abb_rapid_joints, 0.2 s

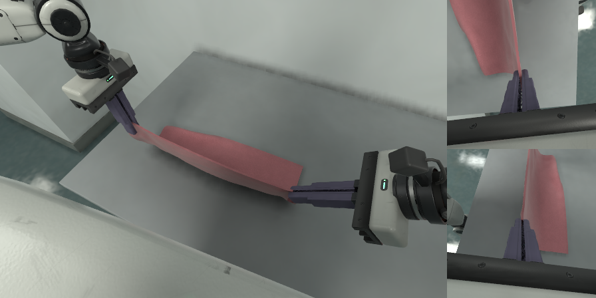R joints 86 60 -101 132 -93 39 -16, 352 -49 325, 10 67 -74, 99 -10 5, 3. L joints 105 77 -109 117 91 -81 -57, 393 355 317, 4 -4 -100, -99 10 -5, 3. Torso joints 406. Base. Head 20 54. Camera 138 25 720, 55 20 -81, 35 -94 0
T_ROB_R: MoveAbsJ [86.0,59.6,-101.4,132.0,-93.4,38.6,-15.8], vmax, fine, tool0;
T_ROB_R: g_MoveTo 2.5;
T_ROB_L: MoveAbsJ [105.5,76.6,-109.3,116.5,91.4,-81.4,-56.6], vmax, fine, tool0;
T_ROB_L: g_MoveTo 3.1;
Set_torso [406.4];
Set_base [0.0,0.0,0.0];
Set_head [20.2,54.4];

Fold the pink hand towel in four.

T_ROB_R: MoveAbsJ [88.1,59.2,-99.3,130.1,-88.5,41.0,-18.5], vmax, fine, tool0;
T_ROB_R: g_MoveTo 0.5;
T_ROB_L: MoveAbsJ [106.4,74.4,-107.8,113.7,93.3,-83.2,-57.2], vmax, fine, tool0;
T_ROB_L: g_MoveTo 0.0;
Set_base [-0.2,0.0,0.0];
